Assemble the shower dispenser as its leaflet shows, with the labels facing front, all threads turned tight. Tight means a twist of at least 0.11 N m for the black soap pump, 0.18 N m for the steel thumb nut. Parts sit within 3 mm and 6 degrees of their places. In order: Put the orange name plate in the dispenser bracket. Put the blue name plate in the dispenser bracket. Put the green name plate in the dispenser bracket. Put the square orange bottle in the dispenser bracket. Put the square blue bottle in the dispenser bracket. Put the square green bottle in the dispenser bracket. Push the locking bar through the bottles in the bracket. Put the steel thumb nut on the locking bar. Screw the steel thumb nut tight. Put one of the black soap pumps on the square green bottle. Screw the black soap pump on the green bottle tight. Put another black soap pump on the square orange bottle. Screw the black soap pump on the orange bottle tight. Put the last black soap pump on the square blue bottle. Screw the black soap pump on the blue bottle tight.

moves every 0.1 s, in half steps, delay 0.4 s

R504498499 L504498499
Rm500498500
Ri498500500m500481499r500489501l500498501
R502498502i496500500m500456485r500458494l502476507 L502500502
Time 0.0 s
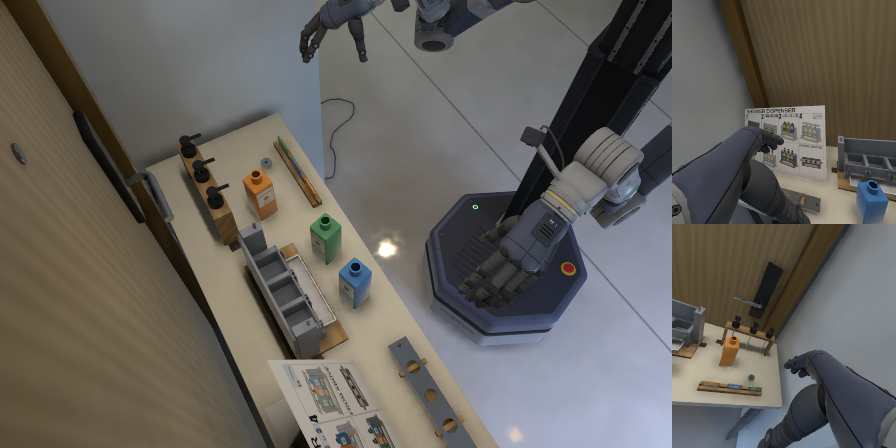C560 R494696458488598485401486490096t515488623i521606624m504606625r487607622l472604602e552715501 L550690338448585499540526588096t515512623i521394624m504394625r487393622l472396602e625717385

Ri495500500m502446462r502437467l506446496
Rm502460457r503451448l507440468
Ri498500500m502484470l505463455
Rl501490466 L504498499
Rm500499494l500500486
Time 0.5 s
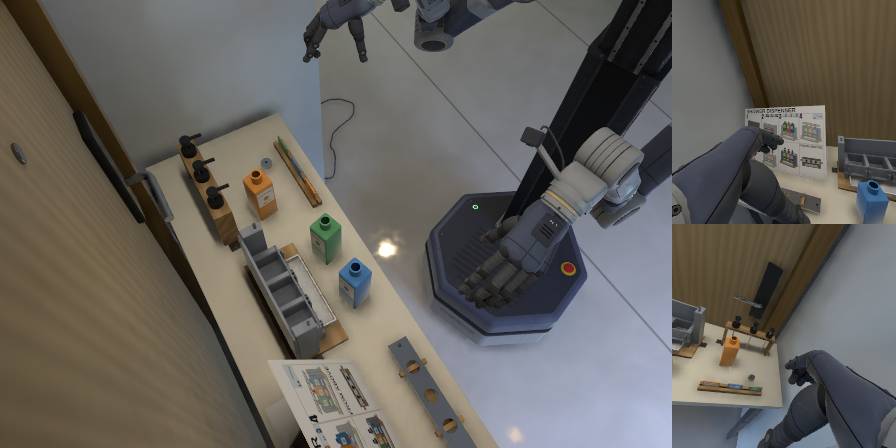C560 R494696458488598485401486490085t515488623i518605624m504571617r487575620l473588608e552715501 L550690338448585499540526588096t515512623i521394624m504394625r487393622l472396602e625717385

Rm500500496r500500495l500501494
Rm500500497 Lm500502500
Rr500500498 Li498500500m500519499r500511501l500502501
Rr500500499 Li496500500m500544485r500542494l502524507
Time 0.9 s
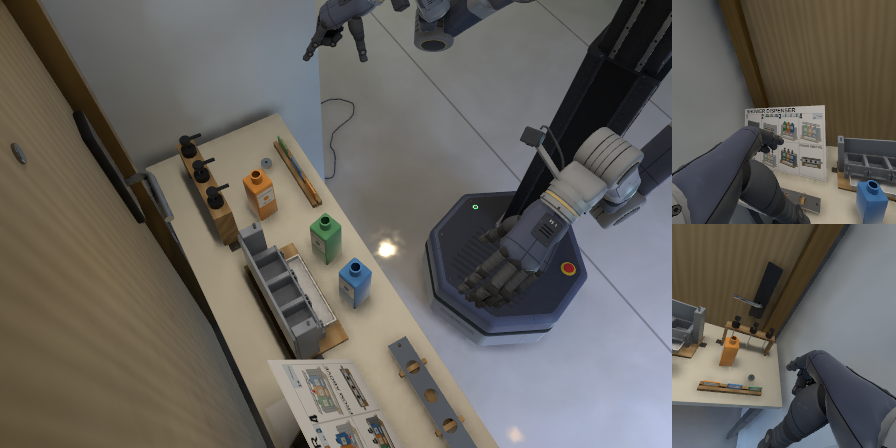C560 R494696458488598485401486490072t515488623i515605624m506544578r490540571l478538564e552715501 L550690338448585499540526588096t515512623i521394624m504394625r487393622l472396602e625717385

Li495500500m501554462r502563467l506554496
Lm502540457r503549448l507560468
Li498500500m502516470l505537455
Lm501504488r501503481l501510466
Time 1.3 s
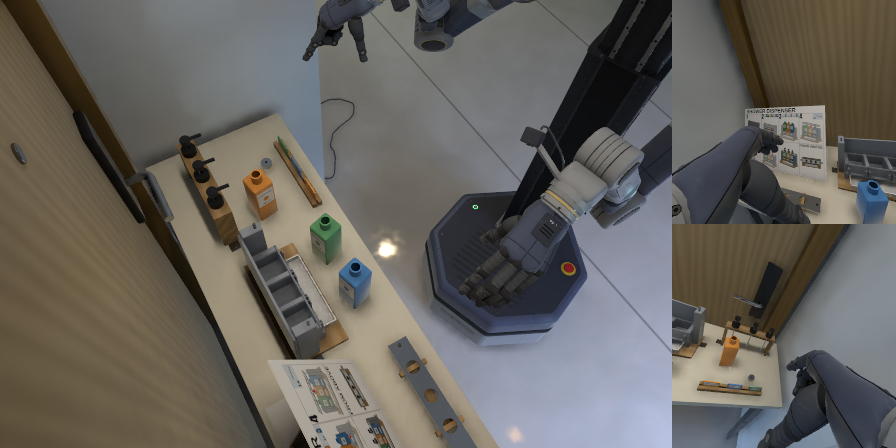C560 R494696458488598485401486490072t515488623i515606624m506544575r490540567l479539560e552715501 L550690338448585499540526588096t515512623i520394624m504407625r487401622l472398604e625717385

Lm500501494l500500486
Lm500500496r500500498l500498495
Lm500500497r500499496l500499497 B503501497
B512504487
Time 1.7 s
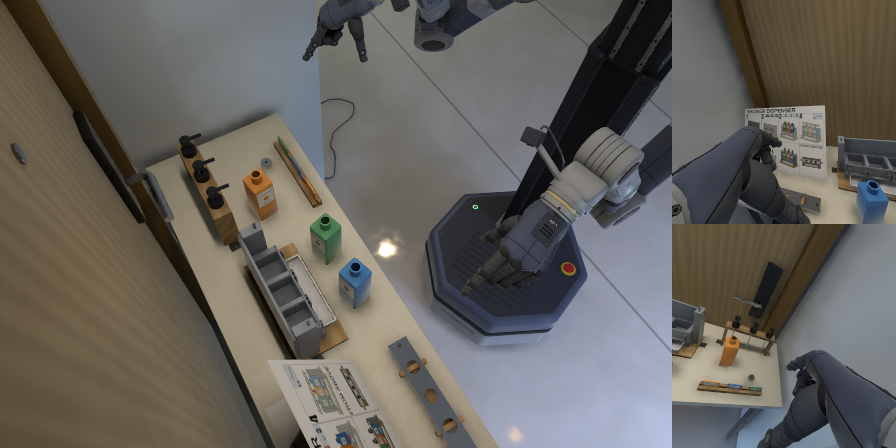C560 R494696458488598485401486490072t515488623i515606624m506544575r490540566l479539560e552715501 L550690338448585499540526588071t515512623i516395624m506456580r490460572l479463570e625717385

Lr500500498 B524507475
Lr500500499 B536509464
B544511456
B550513449
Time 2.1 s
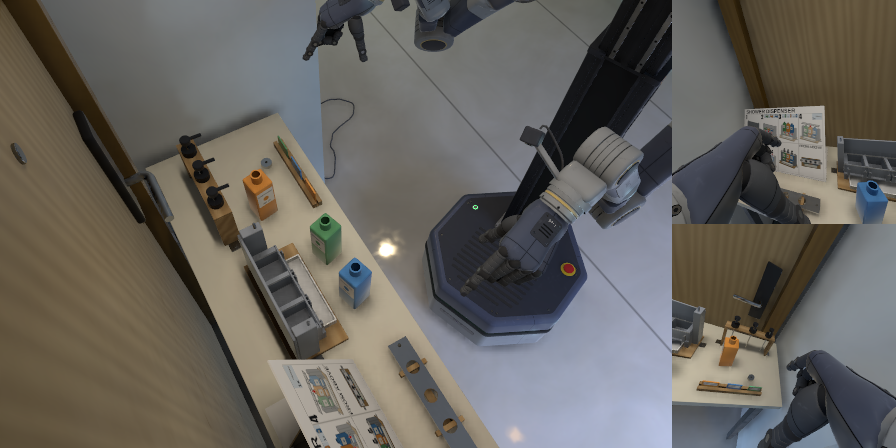C560 R494696458488598485401486490072t515488623i515606624m506544575r490540566l479539560e552715501 L549689338448585499541526587072t515512623i515394624m506456575r490460568l478461560e625717385

B553513446
B553513446
B549512450
B543511456
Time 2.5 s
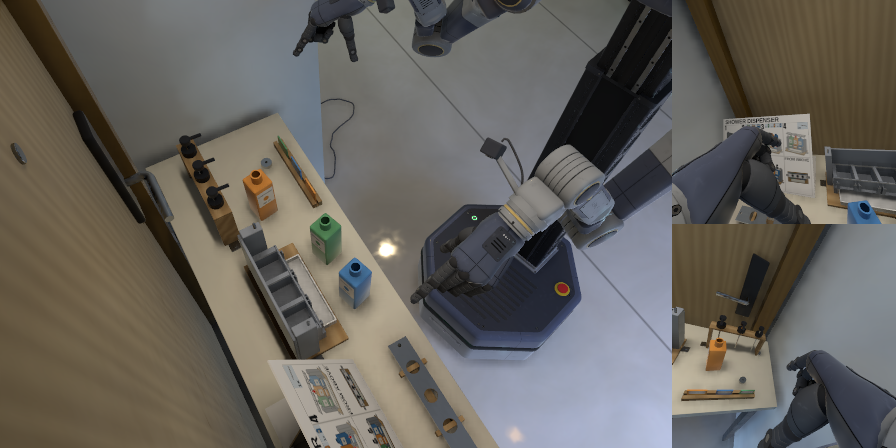C560 R488696459486598486401486502072t515488623i515606624m506544575r490540566l479539560e551715496 L528690333448585505551526582072t515512623i515394624m506457575r490460566l478461560e612717373

B534509465
B523507476
B511503488
hold
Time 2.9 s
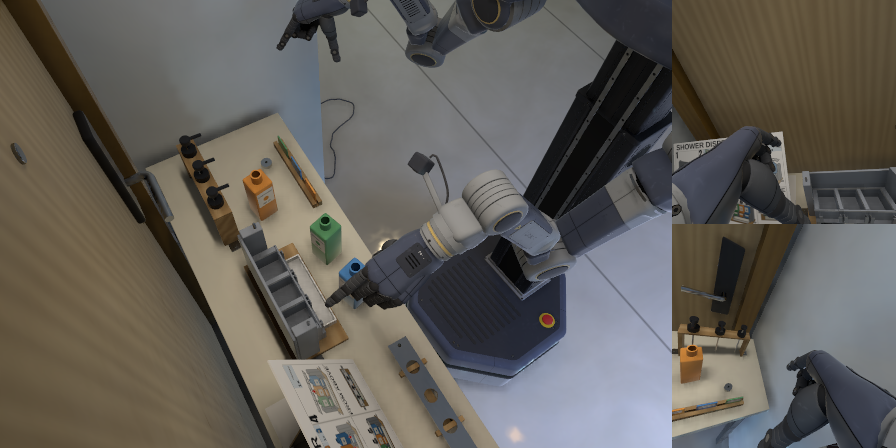C560 R480696462484598489402486517072t515488623i515606624m506544575r490540566l479539560e548715489 L499690331450585513563526573072t515512623i515394624m506457575r490460566l478461560e588717358

hold
hold
hold
hold
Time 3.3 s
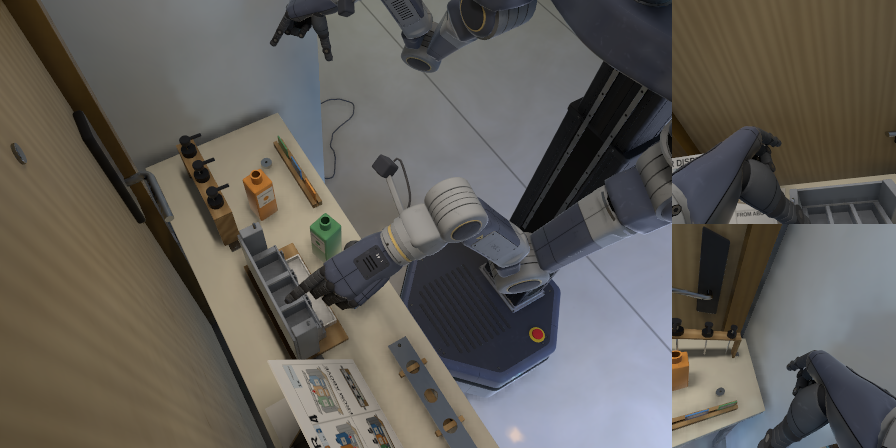C560 R477696464484598490404487523072t515488623i515606624m506544575r490540566l479539560e547715486 L488690332451586516568526569072t515512623i515394624m506457575r490460566l478461560e576717352

hold
hold
hold
hold
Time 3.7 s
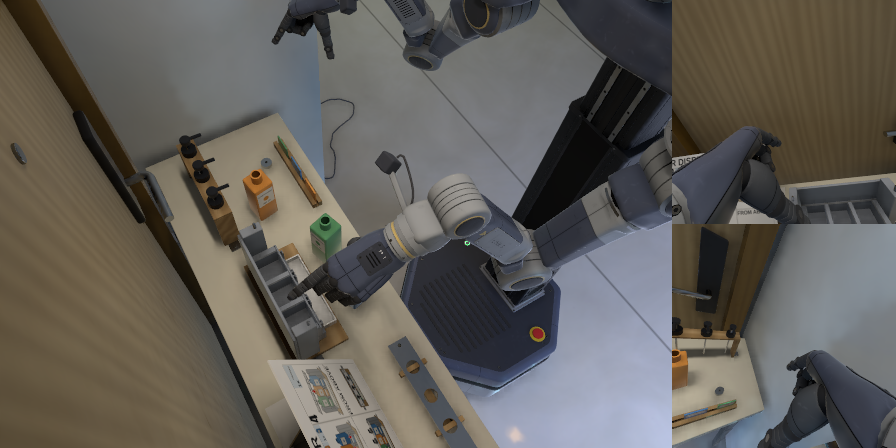C560 R477696465484598490404486523072t515488623i515606624m506544575r490540566l479539560e546715486 L489690333451585516567526569072t515512623i515394624m506457575r490460566l478461560e576717352

R501514485498494500500t500502500i500499500 L522502487496504501500
R498530470496488499500t500510501i500491501 L540504474492510500500
R498542462493482497500t500513501i500488501 L553510467487518498500
R500552457491476498500t500515501i500485501 L560514464485524499500t500496501i500504501
